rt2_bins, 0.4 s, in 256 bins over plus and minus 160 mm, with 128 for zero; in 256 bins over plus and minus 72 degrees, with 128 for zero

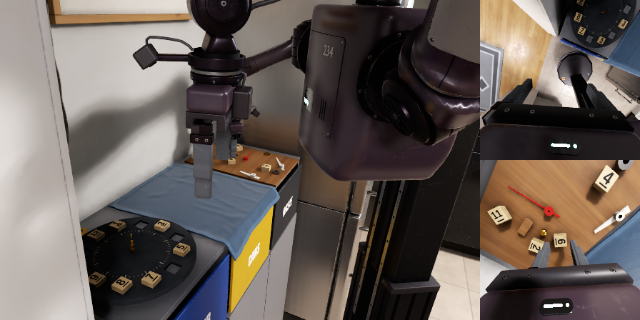R 209 -590 52, -1 0 -100, -18 98 0, 40. L 329 158 342, 0 0 -100, -28 -96 0, 110. Base. Camera 365 605 553, -14 -90 -40, -99 14 5

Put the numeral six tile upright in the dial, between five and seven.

0 127 129 124 128 127 127 162 128 128 128 128 128 128 0 128 128 128
